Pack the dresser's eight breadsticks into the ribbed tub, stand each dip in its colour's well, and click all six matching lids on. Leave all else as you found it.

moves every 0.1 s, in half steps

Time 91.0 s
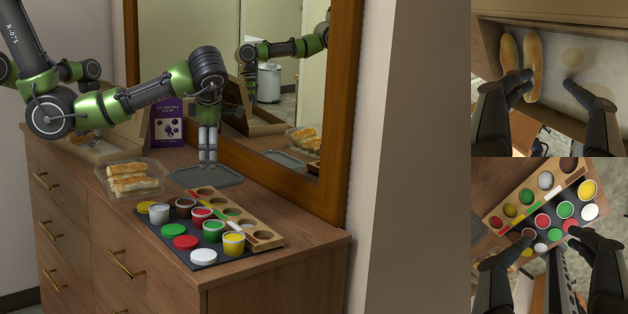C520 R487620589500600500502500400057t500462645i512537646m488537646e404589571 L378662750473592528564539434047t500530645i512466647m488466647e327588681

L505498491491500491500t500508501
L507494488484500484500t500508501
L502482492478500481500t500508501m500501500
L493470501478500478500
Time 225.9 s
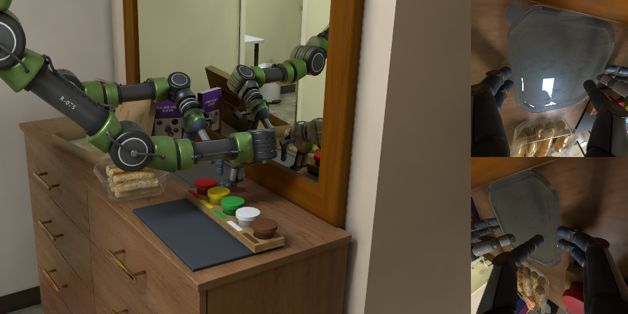C520 R495659663470583546546555431021t500482646i512521647m488521648e439615594 L476656690516596475553471421113t500565646i512435646m488434646e377604685

R492408502i500496499m500495499 L496408495i500508501
R492424502i500495499 L496424495
Ri500494499m500494498
Ri500493499m500493498 Li500507502m500507502
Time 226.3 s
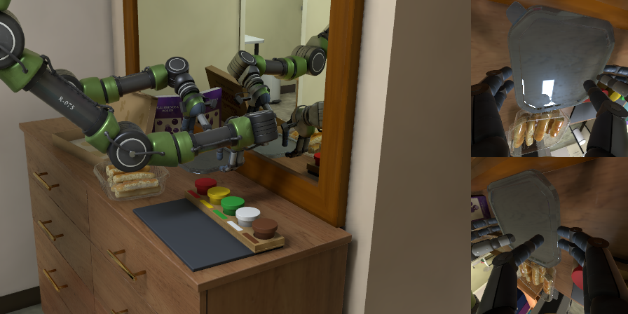C520 R495648662470584546546555431021t500482646i512520647m488520647e438615594 L476646690516596475553471421112t500565646i512436646m488435646e377604685

R495494504i500493498m500493498
Ri500493498m500493498 L499496497i500508502
Ri500493498m500493498 Lm500508502
Rm500493498
Li500509502m500509502
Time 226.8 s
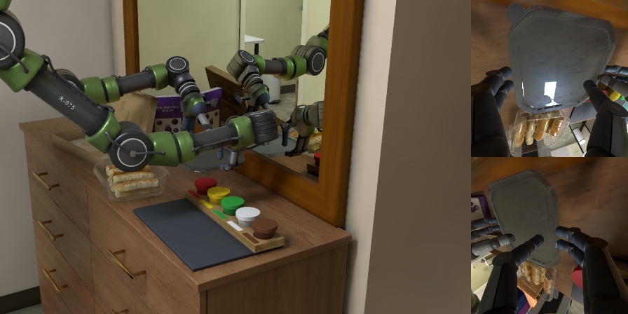C520 R495648662470583546546555431018t500482646i512518647m488517647e438615594 L476645691516596475553471421113t500565646i512435646m488435646e377603685

Ri500494498
R489488503i500494498m500494498 L493488492
R480474498502500501500 L485474489498502499500i500509502
R464468491502502501500 L470468483m500510502
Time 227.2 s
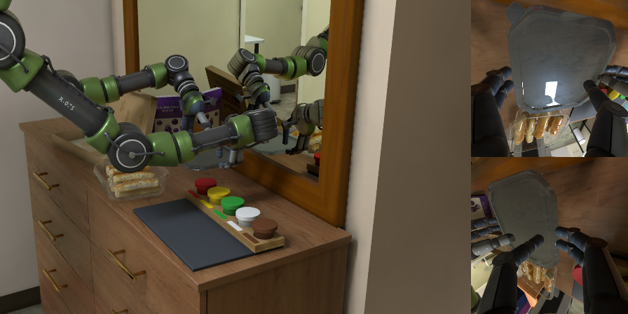C520 R494646662470583546546555431017t500482646i512517646m488517646e438616594 L475644690516596475553471421112t500565646i512435646m488435646e377604685

R446472486m500494499 L455472477498504499500i500510502
R428480478500504500500 L439480470498506499500
R411488471500506500500 L423488466497508498500
R396490465500508500500 L408492460497510498500
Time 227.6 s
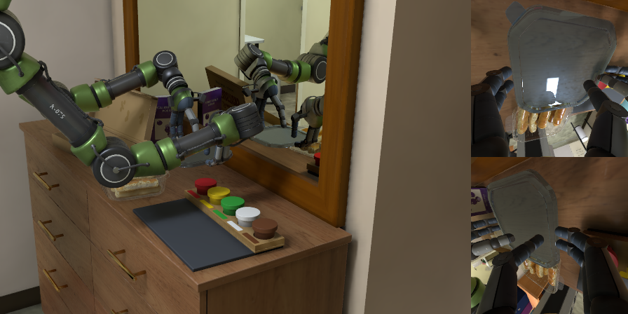C520 R483643657472584547544555429017t500482646i512517646m488517647e429624590 L466641686515595475551470419112t500565646i512435646m488435646e371612683

R383492460500508500500 L396494456497510498500
R373492456500508500500 L389496452497510498500i500510502m500511502
R370492455497508501500i500495499 L386496450495510497500
R372494454497508501500 L386496450495510497500i500511502
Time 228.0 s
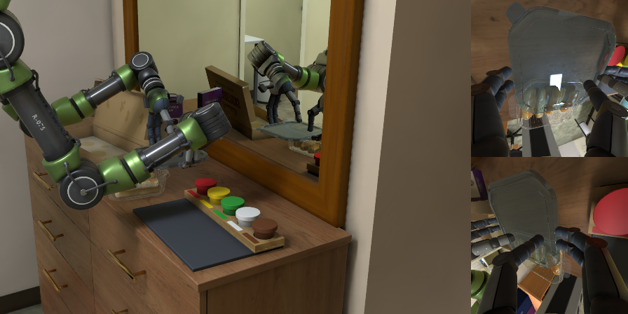C520 R464642650475585547541553426018t500482646i512517646m488517647e412635583 L448640679516595473546469417112t500565646i512435646m488435646e359624678

R378494457497508501500 L391498453494510499500
R389494461497508501500 L403498457494510499500
R403494469497506501500i500494499 L416500462494508499500m500511502
R420496476496504500500 L429502467492508498500
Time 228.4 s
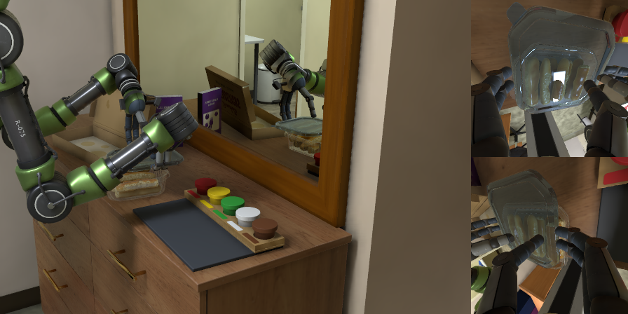C520 R447641643478586547538551423018t500482646i512517647m488517647e395641577 L433640673515594470542467416112t500565646i512436646m488435646e347632674

R435502482497504498500 L442508472492506498500
R448508487497504498500 L455514477492506498500
R459516491497502498500m500493498 L466520483492504498500
R471520495 L476524486m500512502
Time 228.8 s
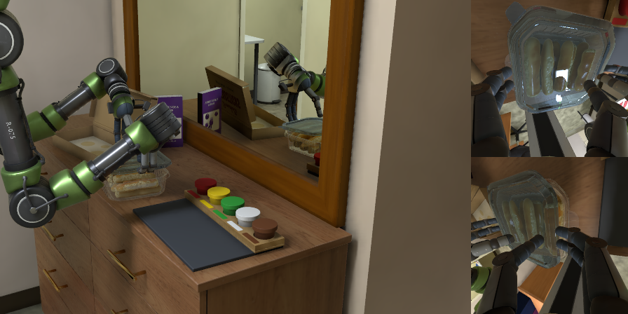C520 R440643640480587544537549421018t500482646i512518647m488518647e386642574 L425643670515593467539464416112t500565646i512436646m488436646e340635672

R482524499 L485526489i500511502
R490520501i500493498 L494520490
R495512502 L500512491
R497504498 L502504488
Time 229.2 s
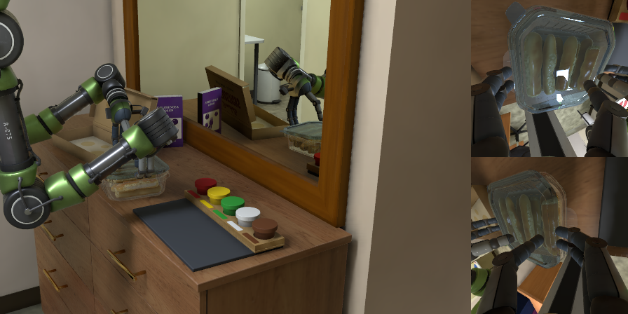C520 R439646639480588544537548421018t500482646i512518647m488518647e383643573 L424646670515593466539463416112t500564646i512436646m488436646e337637671

R499500493 L504500484
R500498491m500493497 L505498480
R501498489 L505498480
R502502492502500501500 L504498481
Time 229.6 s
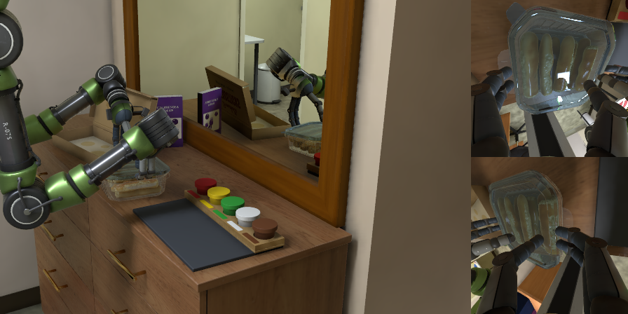C520 R440646637480588544537548421018t500482646i512517647m488517646e383643573 L425646668515593466539463416112t500565646i512436646m488436646e338637670

R500508496505500503500m500493498 L503500486500500500500
R498516499509500505500i500493498m500493498 L502502488506500501500i500512502
R497524501515500506500 L501504489511500504500
R496524503515500506500 L500504491511500504500i500512503
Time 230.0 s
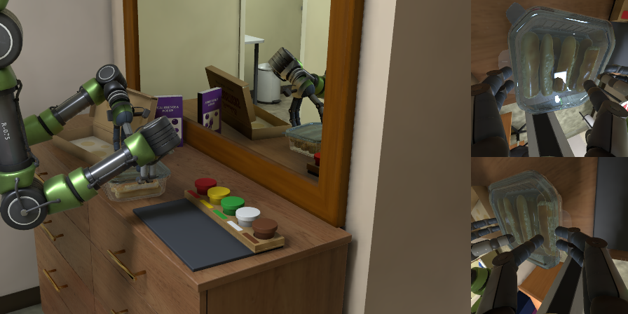C520 R440649636478585548536553423018t500482646i512517647m488517646e382643572 L426647667513595470540468414111t500564646i512436646m488436646e338637669

R495518502
L499500493
R495502504i500493498m500493499 L499500493500502500500
hold
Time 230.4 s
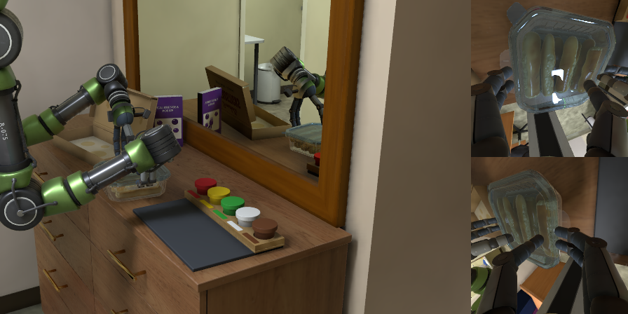C520 R440651636477583550535555424017t500482646i512516646m488516646e381643572 L426648667512596473541471413111t500564646i512436647m488436646e339636669

Ri500494498
Rt500496500i500498498m500498499 L498498495
R497498501t500487500i500508499m500508500 L497498498i500512502
R500498496i500512500m500512500 L495496502
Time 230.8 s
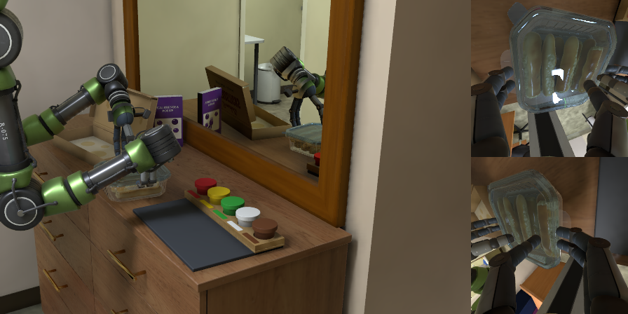C520 R440650636477583551535555425029t500475646i512520645m488520646e381643572 L426647667512596473540471413108t500565646i512439648m488439647e339636669

R502496488i500512500m500512500 L492496509i500510501m500510502
R506494481i500510500m500510500 L491492511500500500500
R512480470500508496500i500505501m500508500 L496484503508500502500i500499500m500498500
R521466459499518490500t500499500i500504501m500507500 L503478486517500507500i500492499m500492499
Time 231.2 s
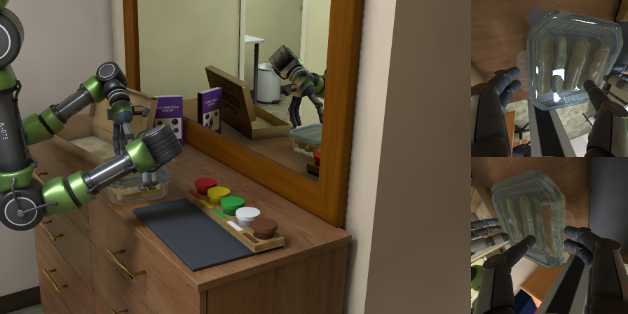C520 R442649633479583551534555424044t500469646i512531646m488531646e381643572 L425646668511596475540472413103t500564646i512445648m488445648e339636670

R530450443498528483500i500500501m500502501 L514486462528500511500i500490498m500491498
R534440434496534479500m500498501 L522500444535500515500m500493498
R533440436496534479500 L525514439535500515500m500496499
R528450447495530484500 L521524445532500513500
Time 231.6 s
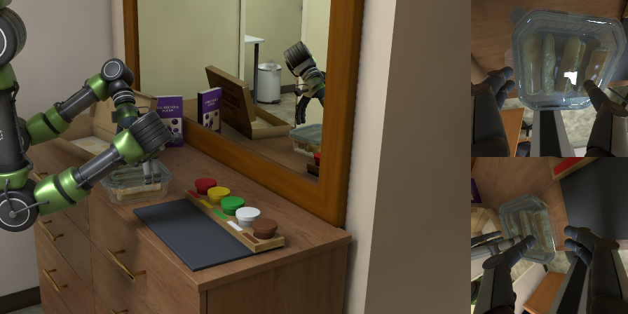C520 R448640623498585552525551418045t500469646i512531646m488531647e379643571 L429647660503600493542492409111t500565646i512437647m488436647e345634665

R516468468499520490500 L513528464520500509500
R506484485498510495500 L505530482511500504500
L498528495
L496526500
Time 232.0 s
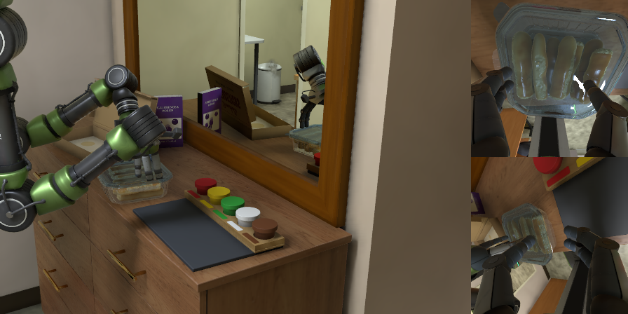C520 R450637620504586551522549416044t500469646i512530646m488530647e378643571 L430650657500600500542500409112t500564646i512436646m488435646e347634662

L495522502
L495522502
Lt500501499i500501501m500502501
L496520503i500502501m500503501
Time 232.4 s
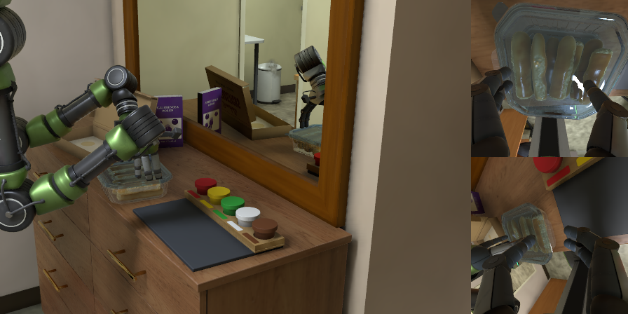C520 R450637620504586551522549416044t500469646i512530646m488530647e378643571 L430651657500600501542501409113t500564646i512434646m488433646e347634662

Lt500502499m500504501
Li500503502m500505502
Li500504502
R500498500 Lt500502500m500505502
R502498501 Lm500506502
Lt500502500i500504502
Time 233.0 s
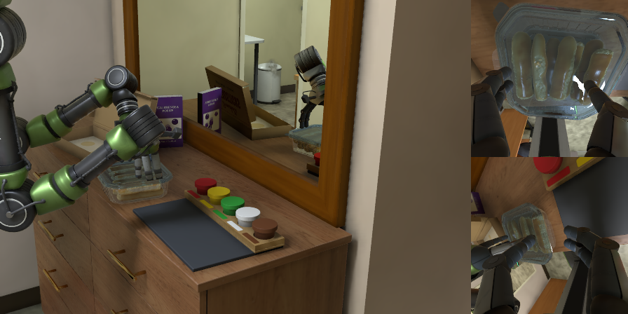C520 R450637620504586551522549416044t500469646i512530646m488530647e379643571 L430651657500600502542502409113t500565645i512435646m488434646e347634662

Li500504502m500506502
R499500502 Lm500506502
Lt500502500i500504501
Li500504501m500506501
Lm500507501
L495516502i500504501
L495510502
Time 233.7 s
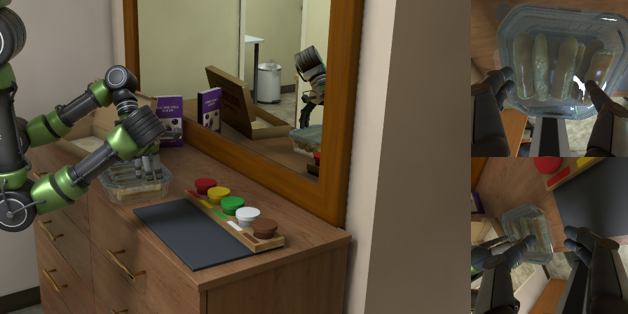C520 R450637620504586551522549416044t500469646i512530646m488530647e379643571 L430651657500600502542502409113t500567645i512437647m488436646e347634662

L495502502t500500501
L495496502m500505502
L496486500t500499501
L496476500t500499500
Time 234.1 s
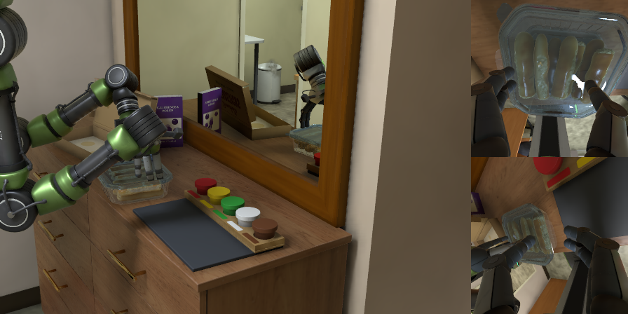C520 R450637620504586551522549416044t500469646i512530646m488530647e379643571 L430650657500600501542501409110t500566646i512439647m488440648e347634662

L493460501498500495500t500498500m500501500
L488444505502500488500t500494501i500503500m500502500
L478430511508500477500t500500499i500497499m500495498
L467422518513500468500t500501499m500495499
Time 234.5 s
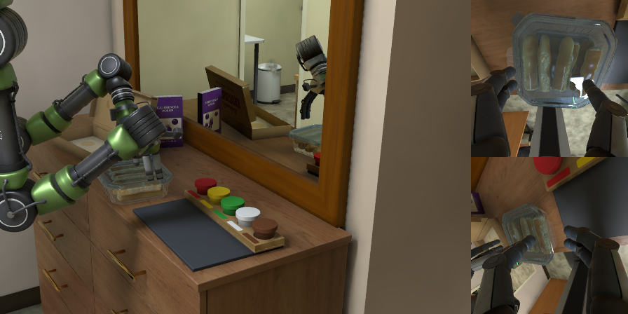C520 R450637620504586551522549416044t500469646i512530646m488530647e379643571 L429641658508600503542500409107t500563646i512439647m488439647e347634662

L463424521515500465500
L464438519515500469500
L474458513510500478500
hold
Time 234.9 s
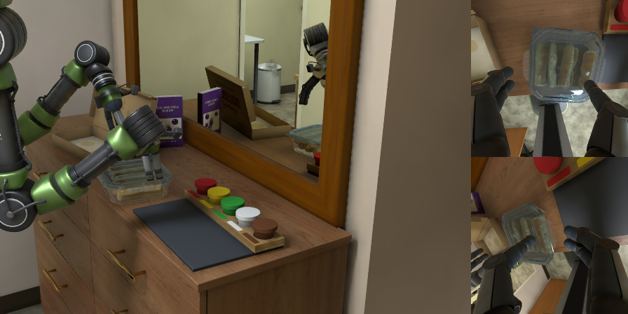C520 R450637620504586551522549416044t500469646i512530646m488530647e379643571 L424631661524597510542499409111t500565645i512437647m488436647e342636662

hold
L497498501
hold
hold
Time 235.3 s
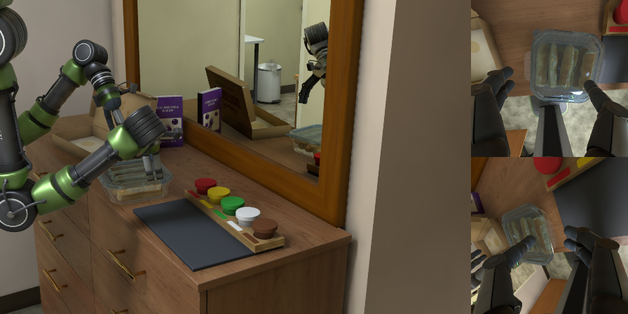C520 R450637620504586551522549416044t500469646i512530646m488530647e379643571 L424630662525596511542500409111t500565645i512437647m488436647e341636662

hold
hold
hold
hold
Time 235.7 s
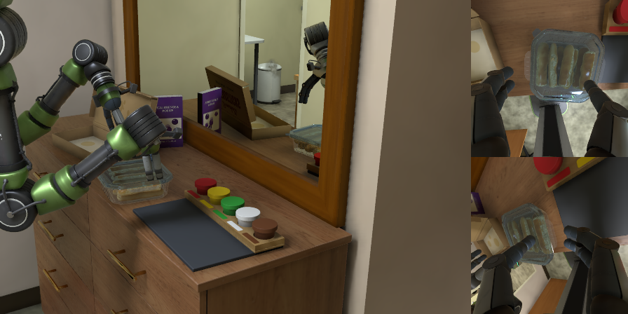C520 R450637620504586551522549416044t500469646i512530646m488530647e379643571 L424630662525596511542500409111t500565645i512437647m488436647e341636662

hold
hold
hold
hold
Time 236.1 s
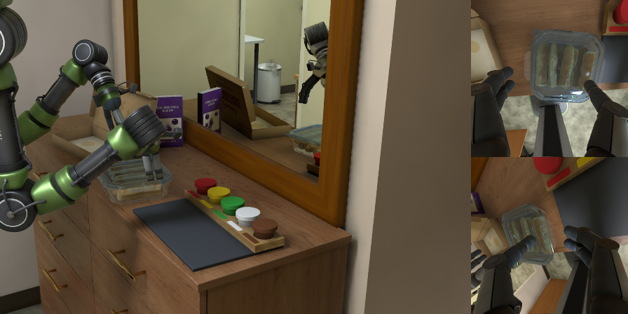C520 R450637620504586551522549416044t500469646i512530646m488530647e379643571 L424630662525596511542500409111t500565645i512437647m488436647e341636662

done
